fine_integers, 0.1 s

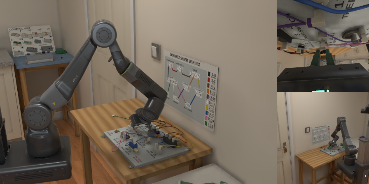R 487 73 54, -20 74 -64, -96 -27 -1, 17. Base. Camera 215 -1306 723, 19 92 -34, 98 -21 -1
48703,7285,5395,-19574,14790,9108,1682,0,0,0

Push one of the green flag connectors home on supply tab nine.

48680,7290,4918,-19593,14805,9097,0,0,-13,0
